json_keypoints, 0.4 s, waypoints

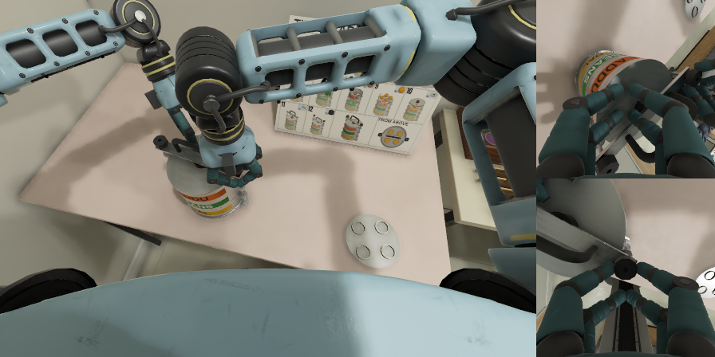R 319 62 194, 0 -1 -100, 15 -99 1, 21, tips 19 -19 131, 19 19 131, -19 6 127, -19 -6 127. L 420 150 175, -41 -32 -85, -68 -51 52, 4, tips 19 10 131, 19 -10 131, -19 -10 131, -19 10 131. Base. Head 0 63. Camera 116 1 576, 45 0 -89, 0 -100 0
{"right": {"points": [319.2, 62.3, 314.5, 315.6, 82.0, 194.3, 322.0, 41.2, 194.6], "thumb": [18.8, -18.5, 130.6], "index": [18.6, 19.0, 131.0], "middle": [-18.6, 6.2, 126.8], "ring": [-18.6, -6.1, 126.8]}, "left": {"points": [469.6, 187.8, 277.3, 411.8, 143.6, 181.2, 427.9, 155.8, 168.8], "thumb": [18.6, 10.0, 131.3], "index": [18.6, -9.9, 131.1], "middle": [-18.6, -9.9, 130.9], "ring": [-18.6, 9.7, 130.8]}, "base": [0.0, 0.0, 0.000], "head": [0.000, 1.098]}

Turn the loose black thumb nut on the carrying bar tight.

{"right": {"points": [324.1, 51.0, 314.5, 305.4, 70.5, 194.6, 342.1, 31.5, 194.5], "thumb": [18.9, -25.3, 130.8], "index": [18.6, 26.3, 131.4], "middle": [-18.6, 17.9, 129.2], "ring": [-18.6, -17.7, 129.2]}, "left": {"points": [469.2, 188.0, 273.4, 409.3, 142.5, 178.7, 429.2, 157.4, 163.5], "thumb": [18.8, 10.4, 131.5], "index": [18.6, -15.7, 133.2], "middle": [-18.6, -22.0, 134.8], "ring": [-18.6, 10.1, 131.0]}, "base": [-0.1, -0.1, 0.000], "head": [-0.001, 1.095]}
